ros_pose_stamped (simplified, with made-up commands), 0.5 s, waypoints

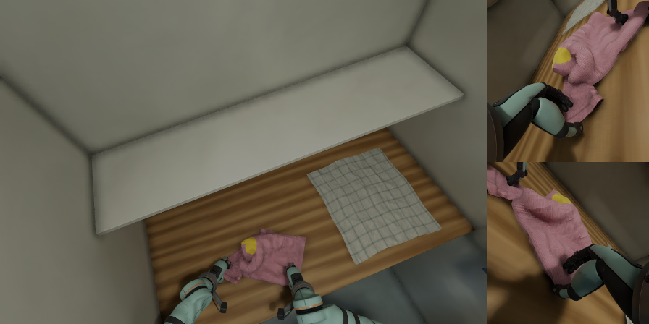R 412 -71 13, 0 0 -100, 95 -32 0, 32, tips 13 17 104, 18 62 105, 3 62 105. L 542 127 13, 0 -1 -100, -66 75 -1, 32, tips 13 -17 104, 18 -61 105, 4 -62 105. Base. Camera 333 36 1003, 50 -15 -85, -45 -88 -11
right_pose: {position: {x: 0.4125, y: -0.0711, z: 0.0133}, orientation: {x: 0.811, y: 0.585, z: 0.002, w: 0.000}}
right_gripper: {position: 0.0321}
right_thumb: {thumb_x: 0.0125, thumb_y: 0.0171, thumb_z: 0.1042}
right_index: {index_x: 0.0180, index_y: 0.0618, index_z: 0.1054}
right_middle: {middle_x: 0.0033, middle_y: 0.0618, middle_z: 0.1048}
left_pose: {position: {x: 0.5419, y: 0.1265, z: 0.0133}, orientation: {x: -0.353, y: 0.936, z: -0.004, w: 0.001}}
left_gripper: {position: 0.0320}
left_thumb: {thumb_x: 0.0129, thumb_y: -0.0169, thumb_z: 0.1041}
left_index: {index_x: 0.0176, index_y: -0.0614, index_z: 0.1053}
left_middle: {middle_x: 0.0036, middle_y: -0.0616, middle_z: 0.1049}
base: {forward: 0.0000, left: 0.0000, turn_left: 0.000}

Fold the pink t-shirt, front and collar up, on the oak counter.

right_pose: {position: {x: 0.4125, y: -0.0711, z: 0.0101}, orientation: {x: 0.811, y: 0.585, z: 0.000, w: 0.003}}
right_gripper: {position: 0.0169}
right_thumb: {thumb_x: 0.0126, thumb_y: 0.0243, thumb_z: 0.1053}
right_index: {index_x: 0.0180, index_y: 0.0524, index_z: 0.1055}
right_middle: {middle_x: 0.0033, middle_y: 0.0543, middle_z: 0.1057}
left_pose: {position: {x: 0.5424, y: 0.1267, z: 0.0115}, orientation: {x: -0.357, y: 0.934, z: -0.001, w: -0.002}}
left_gripper: {position: 0.0178}
left_thumb: {thumb_x: 0.0131, thumb_y: -0.0235, thumb_z: 0.1041}
left_index: {index_x: 0.0176, index_y: -0.0525, index_z: 0.1054}
left_middle: {middle_x: 0.0036, middle_y: -0.0541, middle_z: 0.1049}
